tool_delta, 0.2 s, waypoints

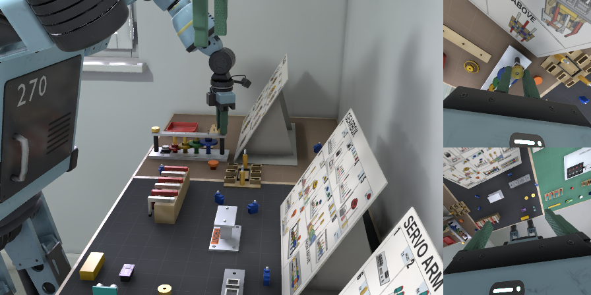R -16 122 857, 0 100 0, -24 0 -97, 110. L 3 504 1523, 0 100 0, 30 0 -95, 24. Base. Camera 600, 0 35 94, 100 0 0

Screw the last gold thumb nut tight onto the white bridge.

R500500500 L500500501500500555489 B500500500
